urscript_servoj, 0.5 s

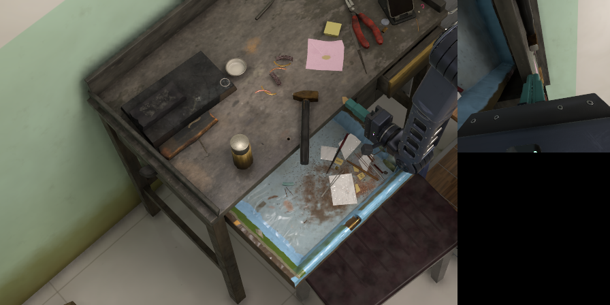R joints -90 59 -7 125 86 -84 94, 426 416 1, 100 0 0, 0 0 100, 0. Camera -270 1259 1811, 40 -25 -88, -67 -73 -10
servoj([-1.5675, 1.0327, -0.1283, 2.1772, 1.4927, -1.4640, 1.6445])
rq_move(255)

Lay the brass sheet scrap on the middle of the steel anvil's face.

servoj([-1.5654, 0.8785, -0.1344, 2.2610, 1.4368, -1.4314, 1.5656])
